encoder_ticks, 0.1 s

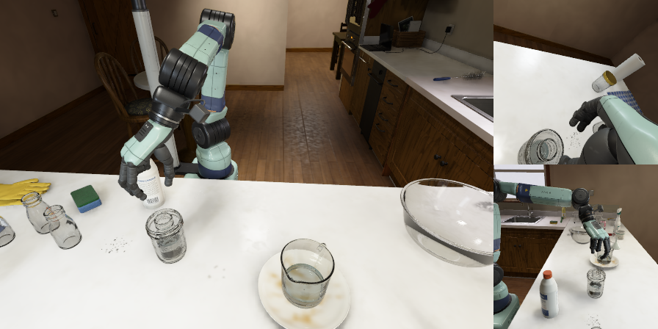R joints 39 14 -49 86 -20 62 55, 35 -520 216, -1 3 -100, -71 -71 -1, 43, tips 16 17 125, 24 75 125, 6 76 126, -10 41 63, -22 39 57. Camera 291 -930 554, -12 83 -55, 99 12 -3
2487,2206,1489,3029,1825,2759,2678,43,16,17,125,24,75,125,6,76,126,-10,41,63,-22,39,57

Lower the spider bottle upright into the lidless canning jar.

2487,2205,1489,3020,1827,2769,2673,43,15,17,125,24,76,125,6,76,126,-10,41,65,-21,39,59
